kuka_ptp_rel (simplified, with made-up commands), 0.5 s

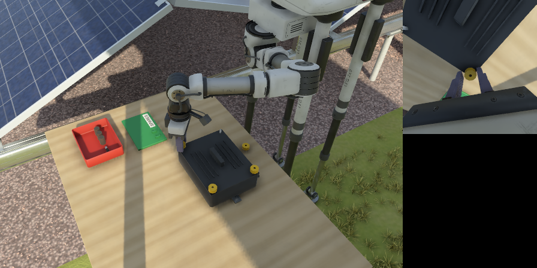R joints -77 109 85 104 71 90 14, 687 186 86, 0 0 -100, 66 75 0, 32. Torso joints 558. Base. Camera 1036 902 914, -36 -61 -70, -86 51 0

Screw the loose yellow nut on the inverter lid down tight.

PTP_REL {A1 0.01, A2 0.24, A3 0.30, A4 -0.33, A5 -0.64, A6 -0.31, A7 -63.92}
